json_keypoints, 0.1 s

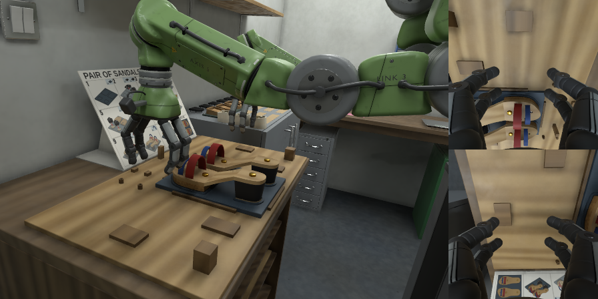R 481 -256 114, 0 0 -100, 0 100 0, 70, tips 19 -43 147, 18 43 146, -18 42 146, -18 -43 147. L 500 197 133, 0 0 -100, 100 -1 0, 70, tips 19 43 146, 18 -43 146, -18 -43 147, -18 43 147. Base. Camera 155 671 365, 36 -87 -33, -91 -41 7
{"right": {"points": [480.6, -256.8, 233.6, 480.7, -301.1, 113.5, 481.2, -211.5, 113.8], "thumb": [18.9, -42.7, 146.8], "index": [18.4, 42.8, 146.4], "middle": [-18.4, 42.4, 146.3], "ring": [-18.4, -42.8, 146.8]}, "left": {"points": [500.3, 196.7, 253.3, 545.3, 196.3, 133.3, 455.5, 197.7, 133.2], "thumb": [18.6, 42.5, 146.5], "index": [18.4, -43.3, 146.3], "middle": [-18.4, -42.7, 146.5], "ring": [-18.4, 43.0, 146.7]}, "base": [0.0, 0.0, 0.000]}

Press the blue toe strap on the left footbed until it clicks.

{"done": true}
